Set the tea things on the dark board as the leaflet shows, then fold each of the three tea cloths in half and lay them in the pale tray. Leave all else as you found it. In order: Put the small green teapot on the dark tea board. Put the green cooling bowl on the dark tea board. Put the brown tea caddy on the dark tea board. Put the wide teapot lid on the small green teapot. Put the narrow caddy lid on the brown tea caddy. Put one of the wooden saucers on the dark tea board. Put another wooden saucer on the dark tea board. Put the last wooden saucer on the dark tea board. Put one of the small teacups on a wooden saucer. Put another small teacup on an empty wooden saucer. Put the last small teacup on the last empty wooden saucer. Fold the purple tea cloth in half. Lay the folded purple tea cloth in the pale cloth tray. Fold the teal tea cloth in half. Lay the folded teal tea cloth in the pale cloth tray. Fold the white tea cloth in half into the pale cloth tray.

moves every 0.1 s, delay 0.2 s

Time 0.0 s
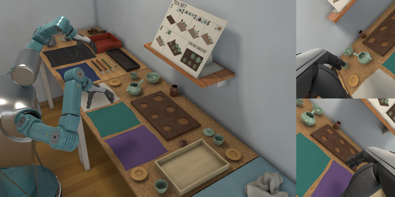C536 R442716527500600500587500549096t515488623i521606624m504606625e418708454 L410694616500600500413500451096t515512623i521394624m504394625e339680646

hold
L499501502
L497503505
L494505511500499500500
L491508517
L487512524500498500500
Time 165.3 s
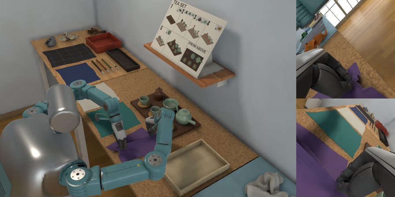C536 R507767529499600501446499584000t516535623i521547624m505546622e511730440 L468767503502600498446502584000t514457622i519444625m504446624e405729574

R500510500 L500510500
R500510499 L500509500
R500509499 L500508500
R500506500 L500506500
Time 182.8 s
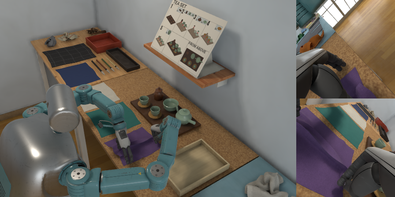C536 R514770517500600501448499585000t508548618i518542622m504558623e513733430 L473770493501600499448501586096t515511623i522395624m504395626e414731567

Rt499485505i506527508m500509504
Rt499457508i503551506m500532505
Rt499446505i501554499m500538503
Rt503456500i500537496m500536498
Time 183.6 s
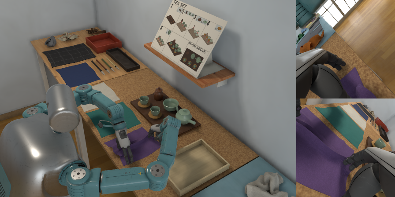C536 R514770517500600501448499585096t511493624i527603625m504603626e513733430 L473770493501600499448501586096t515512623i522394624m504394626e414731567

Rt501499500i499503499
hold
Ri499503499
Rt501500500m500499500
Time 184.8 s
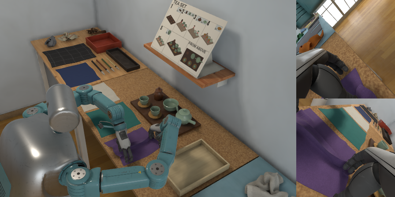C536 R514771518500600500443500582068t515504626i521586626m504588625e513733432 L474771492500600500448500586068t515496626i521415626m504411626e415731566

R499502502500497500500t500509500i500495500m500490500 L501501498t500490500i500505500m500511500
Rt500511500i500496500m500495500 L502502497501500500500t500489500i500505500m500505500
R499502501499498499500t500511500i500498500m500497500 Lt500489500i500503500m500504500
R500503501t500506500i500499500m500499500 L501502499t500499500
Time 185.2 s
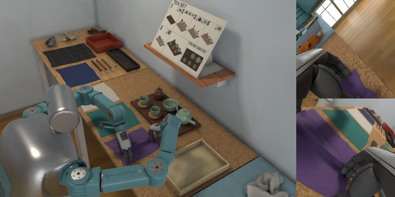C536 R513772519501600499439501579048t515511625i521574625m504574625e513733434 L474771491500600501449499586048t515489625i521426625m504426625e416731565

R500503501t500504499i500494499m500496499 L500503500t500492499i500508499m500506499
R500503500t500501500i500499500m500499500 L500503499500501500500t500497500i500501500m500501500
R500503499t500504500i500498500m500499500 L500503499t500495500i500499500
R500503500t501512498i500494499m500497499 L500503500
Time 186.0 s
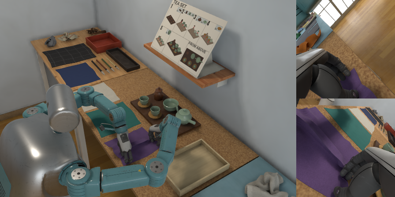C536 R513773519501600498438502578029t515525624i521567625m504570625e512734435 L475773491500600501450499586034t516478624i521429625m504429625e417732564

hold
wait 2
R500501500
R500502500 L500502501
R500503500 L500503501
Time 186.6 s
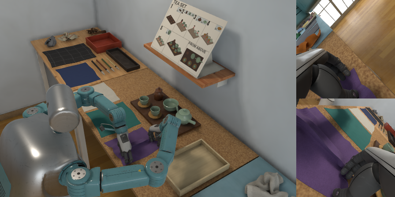C536 R513773519501600498438502578034t515522624i521571625m504571625e512734435 L475774491500600501450499586034t516478624i521429625m504429625e417732564

R501504500 L500504500
R501505499 L500504500
Rm500501500 L500505500
hold
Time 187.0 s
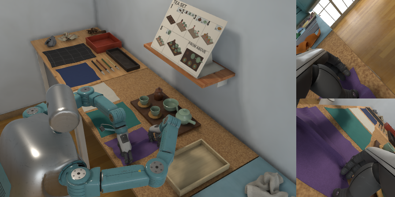C536 R513774519501600499438502578034t515522624i521571625m504571625e512734435 L475774491500600501450499586034t516478624i521429625m504429625e417733565

hold
R500504500m500501501 Lt499500500i500499501
L500504500m501499501
Ri500501501 Li501498501
Lm500498500
L500504501m500498500
Li500497500
R501505500 L500503500
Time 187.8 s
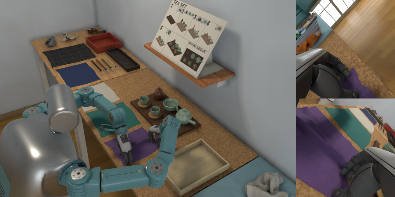C536 R513774519501600499438501579034t515522624i521571625m504571625e512735435 L475774491500600501450499586033t515478624i521430625m505429625e417733565

Li500497500
Rm501502501 L500503500
R500505500499500500500i500502500 Li500497501
hold
Rm500502502 Lt499501500i500496501
Ri500503500
Rt500501500i501500500m500500501 Lt499499500i501500500m500501500
R501505499t500504500i500496500m500495500 Lt500495500i500504500m500505500
R501504499 L500504500i500505500
Rt500504500i500495500m500498500 Lt500495500m500505500
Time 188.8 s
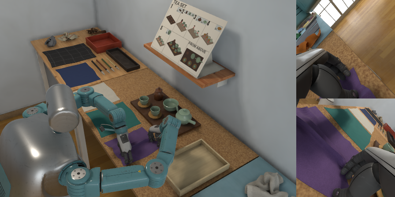C536 R513774519501600500438501578033t515523624i521571625m504570625e512735435 L475774491500600501450499586033t515477624i521430625m504428625e417733565

Rt500504500i500495500m500501500 Lt500495500i500503500m500505500
Ri500495500m500501500 L499505501501500501500t500494500i500501500m500505500
Rt500503500i500495500 Lt500494500m500505500
Rt500504500i500495500 L500504501t500493499m500505500
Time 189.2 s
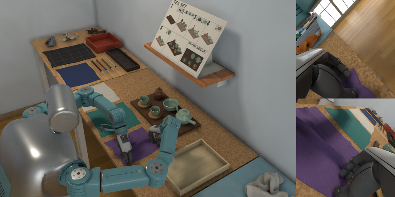C536 R513774519501600500438501578025t515528624i521565625m504570625e512735435 L475774490500600501449499586026t515474625i521431626m504435625e417733565

R501505499i500495500 Lt500498499m500505500
Rt500503500i500495500 Lm500505500
Rt500503500i500495500m500501501 Lm500505500
Rt500503500i500495500 Lm500505500
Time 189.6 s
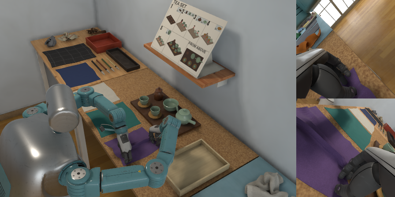C536 R513774519501600500438501578018t516532624i521559626m504570625e512735435 L475774491500600501449499586021t515471625i521430626m504441625e417733564

Rt499503500i500494500 Lm500505500
Rt499503500i500494499 Lm500505500
Rt500504500i500494499 Lm500505500
Rt500504500i500495499 L499505501m500505500
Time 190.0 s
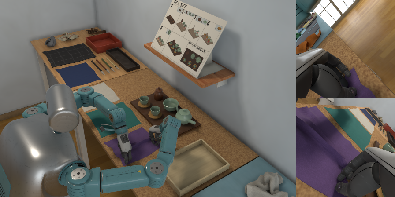C536 R513774519501600500438501578012t515535624i521553626m504570625e512735435 L475774490500600501449499586018t515472624i521431626m504447626e417733564

Rt500504500 Lt501496499i500504499m500501499
Rt500504500 L500504501t501492498i500507498m500501498
Rt500505500 Lt501489497i500509498m500501498
Rt500506500 Lt501491498
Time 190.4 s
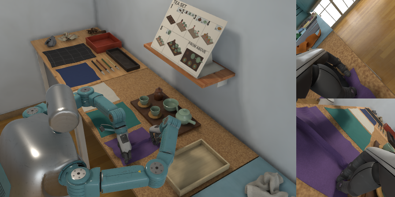C536 R513774519501600500438501578007t515538625i522549625m504570625e512735435 L475774490500600501449499586014t515470624i521431626m504452625e417733565

Rt500507499 L499504501
Rt500508499
R500504500t500505498i499497499 Li500505499m500501500
Rt501508497i499494498m500498500 Lt500499500
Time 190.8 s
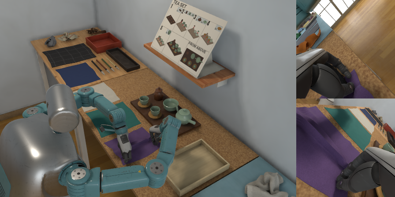C536 R513774519501600500438501578006t515540626i522549625m504571625e512735435 L475775490500600501449499586002t516461622i521436625m504452624e417733564

R501501500500500500500t502512495i498491496m500497499 L500500500500500500500t499504503i500497501m500501502
Ri499490496 Lt499502503
Rt502511496 Lt499500502
Rm500498500 Lt500495500
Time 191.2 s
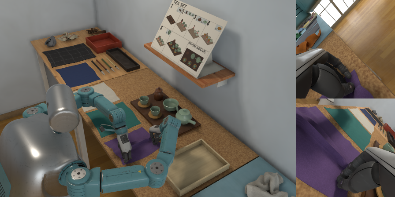C536 R513774519501600500438501578002t514543624i521550625m504569624e512735435 L475774490500600501449499586004t515463624i521436625m504453625e417733564

Lt500494500
Lt500494500
R500500500 Lt500499500i500508500m500491499
R500498500t502506498i498494498m500497501 L501499500t500503499i500513500m500489499
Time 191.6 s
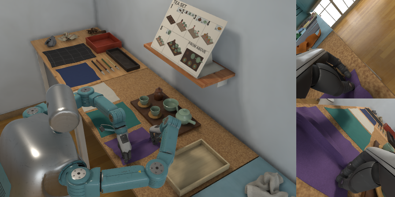C536 R513774519501600500438501578000t514544624i523549625m504568624e512735435 L475774490500600501449499586001t515460625i521434625m504453626e417733565

R500496500t502499500i499501500m500493501 L501497500t500505499i500514499m500490500
R500491501t502491500i499509500 L500492501t500508500i500507499m500493501
R499486501t502494500i499507500m500491500 L499486500t500503500i500500499m500499500
R499484501t501491500i500511500m500499500 L499485501t500506500i500491500m500495500
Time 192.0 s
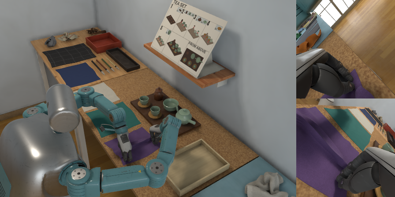C536 R513773519501600499438501579000t514542624i522550626m504563625e512735435 L475773490500600501449499586002t515462624i521446625m504442625e417733564

R498486502t500496500i499504500m500499500 L499486502t500501500i500494501m500499500
R496490505t500493500i499507500m500506500 L497490506t500506500i500491501m500494500
R493494508t500498500i499502500m500502500 L495494508t500502500i500497500m500499500
R491498511500501500500t500493500i500507500m500507500 L493497511500499500500t500507500i500493500m500494500
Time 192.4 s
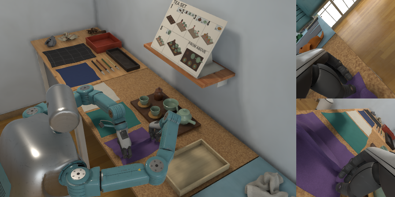C536 R513767520501600500438501578011t515534624i521560625m504560625e512732436 L474767491500600501449499586012t515467624i521440625m504439625e417730565

R489500512t500498500i500502500m500502500 L491499513t500502500i500499500m500499500
R489501513499501500500t500493500i500507500m500507500 L490500514t500506500i500494500m500494500
R489501513t500498500i500502500m500502500 L491501514500499501500t500502500i500499500m500499500
R489501513500501500500t500493500i500507500m500506500 L491501514t500506500i500494500m500494500
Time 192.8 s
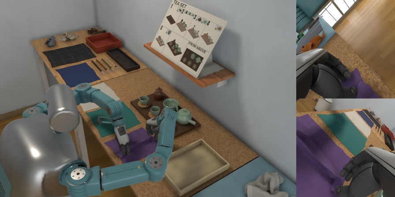C536 R509766524501600499439501579022t515529624i521565625m504565625e511731439 L471766496500600501448499586022t515472624i521435626m504434625e413730568

R489500513t500498500i500502500m500501500e497496509 L491501513t500501500i500498500m500499500e487499510
R489500513500501500500t500494500i500506500m500506500 L491500513500499500500t500505500i500495500m500495500e487498510
R489500513500501500500t500498500i500501500m500502500 L491500514t500502500i500499500m500499500e486500510
R489501513t500494500i500505500m500506500 L491501514t500505500i500495500m500495500e486502510
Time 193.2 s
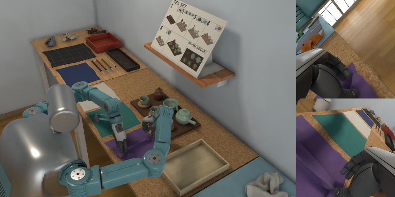C536 R504766530501600499440502580032t515524624i521571625m504570625e510730444 L467766501500600501448499585031t515476624i521430625m504430625e408730572

R489500513500501500500t501498500i500501500m500501500 L491501514t500502500i500499500m500499500
R489500513t501494500i500505500m500505500 L490500514500499500500t500505500i500495500m500495500
R489501513500501500500t500498500i500502500m500501500 L491500514t500502500i500499500m500499500
R490502512500501500500t500495500i500505500m500505500 L491500513t500505500i500495500m500495500
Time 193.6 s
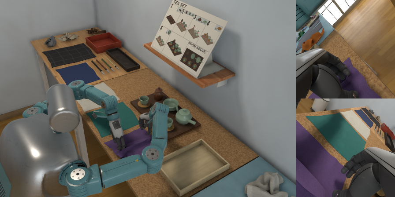C536 R499766535501600498441502581041t515519624i521574625m504575626e508730448 L463767507500600501447499585038t515480624i521427626m504426625e402731576

R491504510t500498500i500502500m500502500 L491501513500499501500t500501500i500499500m500499500
R494507507500501500500t500497500i500503500m500503500 L492502512t500504500i500496500m500496500
R496509504 L493504510t501502500i500499500m500499500
R498511502 L495507508t501503500i500497500m500497500
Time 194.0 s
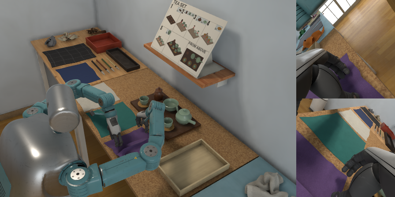C536 R496767539501600498442502581049t515515624i521579625m504579626e506730453 L460767512500600501446499584046t515483624i521423626m504423626e396732580

R499511501 L497510505
R500509500 L498511502
R500507499 L499510500t500501500
R500505500 L500508500
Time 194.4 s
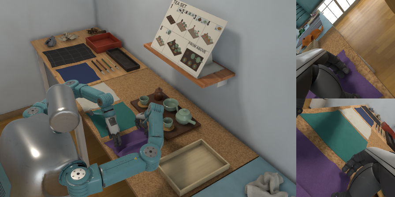C536 R494771541501600498442502582051t515514624i521580625m504580626e506732454 L458769516499600501445499584051t515486624i521420626m504420626e393733581

R500503500 L501507500
R500502500 L500505500
L500503500
hold
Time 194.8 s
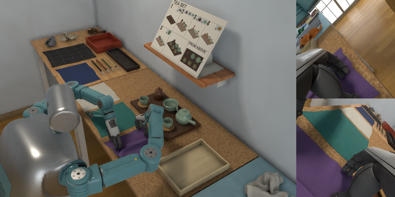C536 R494773541501600498442502582051t515514624i521580625m504580626e506733453 L458773516499600501446499584052t515487624i521420626m504420626e392736581

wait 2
L500501500
R500502500 L500503500
R500504500 L500505500
R501505500 L500505500
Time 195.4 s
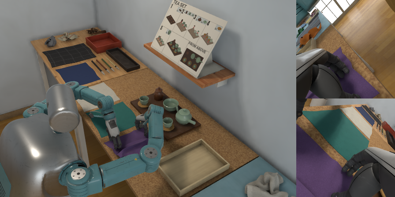C536 R494774541501600498442502582051t515514624i521580625m504580626e506733453 L458774516499600501445499584052t515487624i521420626m504420626e392736581

R501505500 L500506500
R501506500
Rm500501500
L500505501i500498500
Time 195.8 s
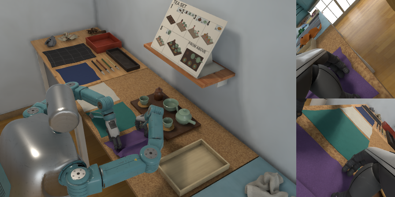C536 R494774541501600499442502582051t515514624i521580625m504580625e506734453 L458774516500600500445500584051t515487624i521421625m504420625e392737581

R501506500i500501500
hold
Ri500502500m500502501 L500504501m500498500
Lt500499500i500498500
Li500498500
hold
L500505500i500498501
Rm500503501 Lm500499501
Li500497501
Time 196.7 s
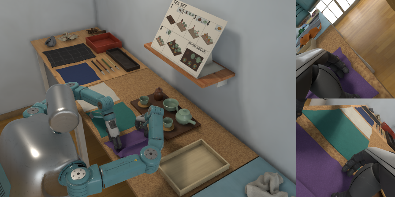C536 R494775541501600500442501582051t515514624i521579625m504580625e506735453 L458775516500600500445500584052t515487624i521420625m504420625e392737581

Ri499503500 Lm500499501
Ri499503501m500503502
hold
R501506500499500500500 L500505501500500500500i500496500
hold
R500506500499500500500i500503500m500503501
R500506500499500500500 L500504500m500498500
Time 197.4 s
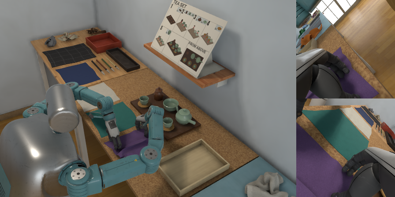C536 R494775541500600500442500582052t515514624i521580626m504580625e506735453 L458774516501600499445501584052t515487624i521420626m504420625e391737582

hold
Rt500502501i500499500m500499501 Lt500498500i501500500m500502500
Rt500505500i500495499m500495500 Lt500495500i500504500m500505500
L500505500i500505500
Ri500495500m500495500 Li500505500m500505500
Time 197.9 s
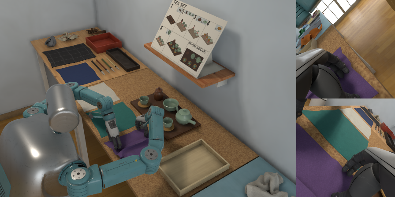C536 R494775541500600501442499582051t515514625i521580626m504579625e506735452 L458774516501600500445501584051t515486624i521420625m504420625e391737582

R501506499t500505500i500496500m500499500 L500505501t500495500i500505500m500505500
Ri500496500 Li500501500m500505500
Rt500504500i500495500 Lm500505500
R501507499t500505500 Lt500495500m500506500
Ri500495500 Lt500495500m500501500
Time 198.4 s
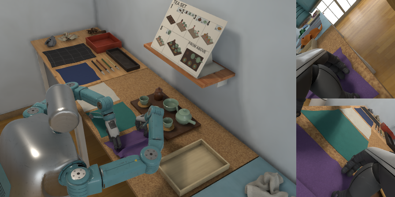C536 R494775541500600500442500582045t515518624i521575625m504579625e506735453 L458774515501600500445501584047t515484625i521422626m504424626e392737582

Rt500505500i500499500 Lt500495500
Rt500506500 Lt500494500
R501506499t500505499i500496499
Rt501515497i500488498m500495499 Lt500499500
Rt502524494i500482496m500491498 L500505501t501490498i500506499m500504499
R501506499t502524493i500481495m500490498 Lt502479495i500513498m500508498
R501506499t502518494i500483495m500492498 Lt503471492i500518496m500511497
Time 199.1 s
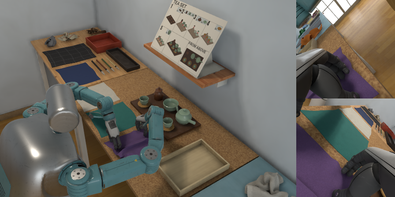C536 R494775541500600500442500582038t515523624i521574625m504578625e506735453 L458774516501600500445500584045t515482625i521421625m504424626e392737582

Rt501511496i500489497m500493499 Li500516497m500510498
R501505499t501508498 Lt501487496i500515497m500507499
R501506499t501508498i499491498m500495500 Lt500493498i499510498m500506499
Rt501510497i499490498m500495500 L500504501t500495499i499509498m501506499
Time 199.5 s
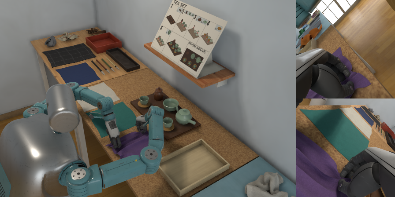C536 R494775541500600500442500582007t516542619i521559622m504568623e506735453 L458775515501600500445501584008t517457619i521434623m504434623e392737582

Rt501511496i499489497m500495499 L500505501t500494499i500509498m501505499
Rt501512496i500488497m500495499 L500505502t500493498i500509498m500505499
Rt502513495i500488496m500495499 Lt501492497i500510497m500506499
Ri499487496 Lt500492497i499511497
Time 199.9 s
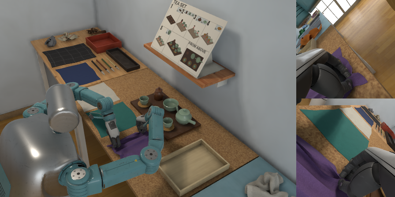C536 R495775541500600500442500582004t516542620i521558623m504564623e506735453 L458775515501600500445501584000t517454618i521439623m505439623e392738582

Rt501514494i499487495m500495499 Lt501491497m500506499
Rt501515494 Lm500507498
Ri499486495m500495499 Lt501490496i500512496
Lt501489496i500513496
R500507499t502516494 Lm501507498
R500505499i500485494m500495498 L500505502
R501503499t502517493 L500502501t501488495m500508497
R501498498t502517493 L500497500i499514495
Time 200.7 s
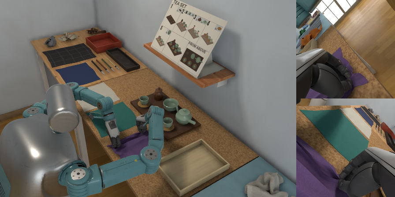C536 R494775541500600500442500582002t516542621i520557624m504560624e506735453 L458775515501600499445501584000t517454620i521439624m504440624e392738582

R501492497500501500500i498484494m501495498 L501491499m500508497
R502486496m501495498 L502484497t501487494
R502480496500501500500t502518492 L502480496i500515495m501507497
R503478496499502500500i500483493m500495498 L502478495500499501500
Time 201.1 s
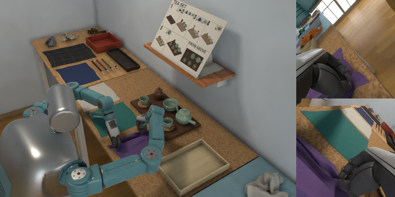C536 R495773540500600499443501582001t516542622i522557625m504559624e507734452 L458773515500600500445500584000t517454620i521440625m504442624e392737581

R503477496 L502477496m500508497
R502477496m500495498 L502477496t500486494m500508497
R502476497 L502477497t500485494
R502477497500501501500t501519492e500485499 L502476498i499515494
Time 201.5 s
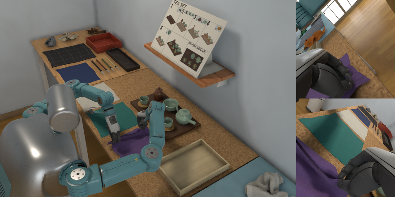C536 R496764538500600499444501583001t517542622i523556625m504559624e507730451 L459764513499600500445500583000t518455621i522440625m504443625e395732580

R501476498m500495498 L501476499m501508497e503482497
R501476498 L501476499t500484493i498516494e503483497
R500476499t502519491m500494498 L501476499
R501477499i496484493 L501477499m500509496
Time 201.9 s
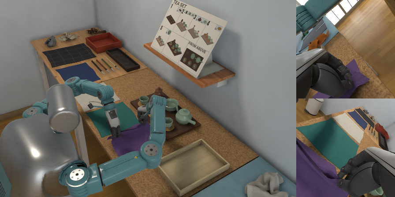C536 R497754537499600499445500584000t516542622i524556625m504559624e507724450 L459754513499600500445500583000t518454621i522440625m504443625e397726579

R501476499t503520491 L501477499i499517493
R501476499 L500476499501500500500
R501477499i499483493 L500476499
R501477499 L501476500
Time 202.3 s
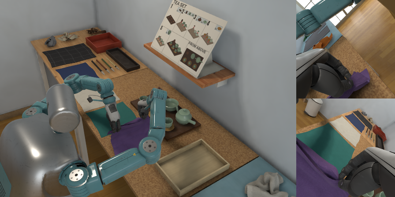C536 R497744536499600499445500584000t514543622i521556625m504557624e506719452 L460744512499600500445500583000t517454621i520440625m504443625e399720578

R502476499 L501477499
R501476498 L501476499
R501477498 L501477499e502484494
R501478499 L501478499
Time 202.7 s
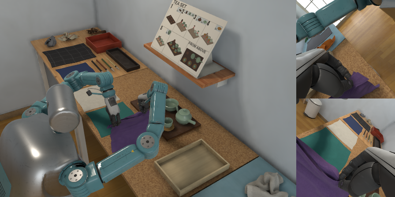C536 R497735536499600499445500584000t513542622i520555625m504557624e503713454 L460735512499600501445499583000t517454621i520440625m503444625e400715575

R501480499 L500480499
R501483499 L500483500
R501486500 L501485500
R500489500 L501489500
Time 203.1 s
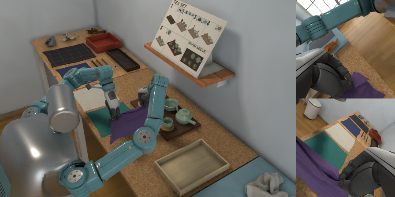C536 R498724535499600499445500584000t513542622i520555625m504557624e501708456 L460724511499600501445499583000t517454621i520440625m503444625e401709573

R500491500 L500492500
R501494500 L500494499
hold
R500499500 L500499500
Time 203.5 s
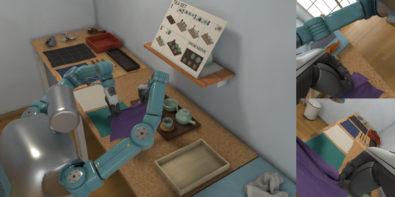C536 R498719535499600499445500584000t513542622i520555625m504557624e498705457 L461719511499600501445499583000t517454621i520440625m503444625e402706571

hold
hold
hold
hold
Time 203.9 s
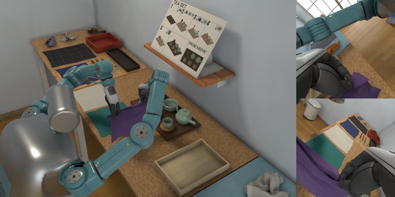C536 R498718535499600499445500584000t513542622i520555625m504557624e498704458 L461718511499600501445499583000t517454621i520440625m503444625e402706571

hold
hold
hold
hold
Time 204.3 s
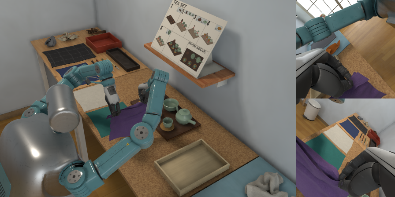C536 R498718535499600499445500584000t513542622i520555625m504557624e498704458 L461718511499600501445499583000t517454621i520440625m503444625e402706571

hold
hold
hold
hold
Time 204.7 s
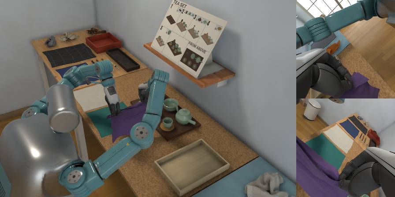C536 R498718535499600499445500584000t513542622i520555625m504557624e498704458 L461718511499600501445499583000t517454621i520440625m503444625e402706571

hold
hold
hold
hold
